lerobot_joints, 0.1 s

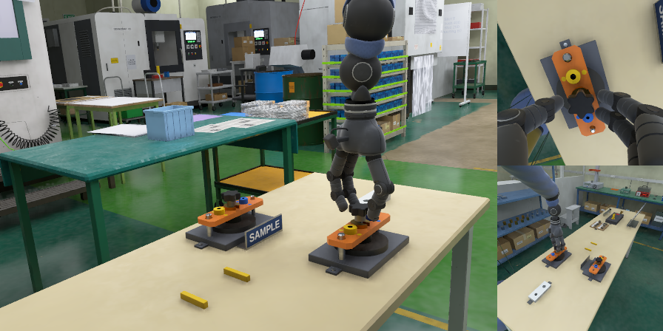R joints 116 31 -126 120 -60 9 -125, 655 -139 103, 0 0 -100, 48 -87 0, 50, tips 0 -37 176, 15 36 178, -15 36 178. Torso joints 681. Base. Camera 833 729 417, 5 -97 -25, -100 -3 -6
{"j1.pos": 116.0, "j2.pos": 30.7, "j3.pos": -126.1, "j4.pos": 119.5, "j5.pos": -60.4, "j6.pos": 8.8, "j7.pos": -124.9, "grip.pos": 33, "thumb_x.pos": 0.0, "thumb_y.pos": -37.1, "thumb_z.pos": 176.5, "index_x.pos": 15.2, "index_y.pos": 36.2, "index_z.pos": 177.7, "middle_x.pos": -15.2, "middle_y.pos": 35.5, "middle_z.pos": 178.0, "t1.pos": 681.0, "forward.pos": 0.0, "left.pos": 0.0, "turn_left.pos": 0.0}

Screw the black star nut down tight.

{"j1.pos": 117.3, "j2.pos": 29.9, "j3.pos": -128.2, "j4.pos": 119.7, "j5.pos": -58.4, "j6.pos": 9.3, "j7.pos": -149.7, "grip.pos": 33, "thumb_x.pos": 0.0, "thumb_y.pos": -36.3, "thumb_z.pos": 176.4, "index_x.pos": 15.2, "index_y.pos": 36.2, "index_z.pos": 177.7, "middle_x.pos": -15.2, "middle_y.pos": 36.0, "middle_z.pos": 178.0, "t1.pos": 682.5, "forward.pos": 0.0, "left.pos": 0.0, "turn_left.pos": 0.0}
